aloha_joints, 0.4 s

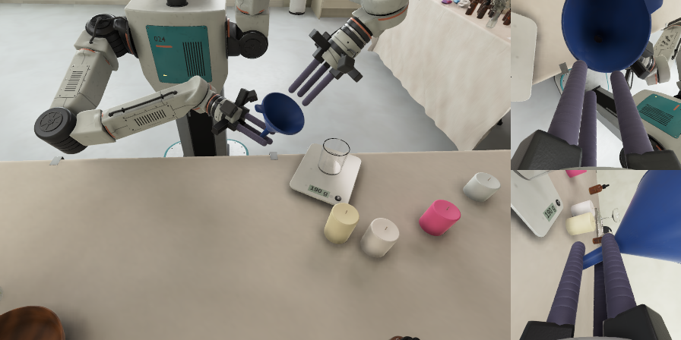R joints 69 15 99 121 -15 66 110, 512 262 154, 63 77 -15, -31 42 86, 26. L joints 169 -2 -38 109 74 -104 -15, 472 339 257, 10 -61 -79, 2 -79 61, 36. Torso joints 532. Camera 1041 182 603, -68 7 -73, 6 100 3
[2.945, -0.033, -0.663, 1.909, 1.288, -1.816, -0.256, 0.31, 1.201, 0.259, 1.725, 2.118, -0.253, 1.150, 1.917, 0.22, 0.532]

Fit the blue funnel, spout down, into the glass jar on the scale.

[2.880, -0.111, -0.675, 1.952, 1.368, -1.808, -0.326, 0.24, 1.202, 0.258, 1.726, 2.118, -0.253, 1.151, 1.917, 0.14, 0.531]
